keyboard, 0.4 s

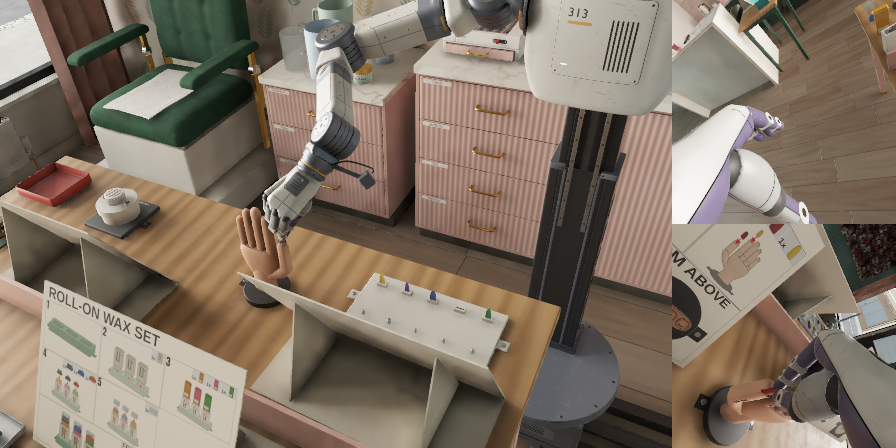R -163 734 891, -34 93 9, -59 -14 -80, 0, tips 12 42 123, 16 52 126, 6 44 64, -10 41 58, -22 41 52. L 509 482 656, 0 100 0, 17 0 99, 96, tips 15 12 123, 21 -106 124, 4 -106 125, -13 -107 122, -28 -104 102. Base. Camera 913, -5 62 78, 100 8 0

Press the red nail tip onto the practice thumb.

R> r3 middle 0 1 0 ring 0 1 -1
